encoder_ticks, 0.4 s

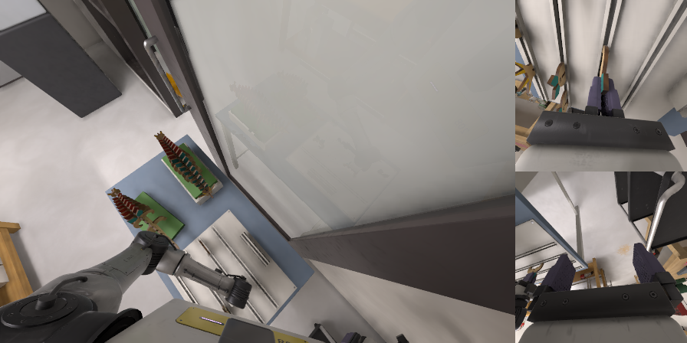R joints -66 21 18 133 -149 87 -139, -23 -370 244, -30 7 -95, -62 -77 14, 94. L joints 13 21 -105 99 18 -80 -24, 27 58 82, -16 11 -98, 82 -54 -20, 6. Torso joints 743. Camera 215 13 981, 36 9 -93, 24 -97 0
1293,2282,2258,3558,358,3040,462,94,2199,2289,855,3177,2258,1138,1778,6,743

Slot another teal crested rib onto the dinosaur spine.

1294,2282,2258,3558,358,3040,462,94,2203,2294,857,3198,2261,1122,1780,0,743
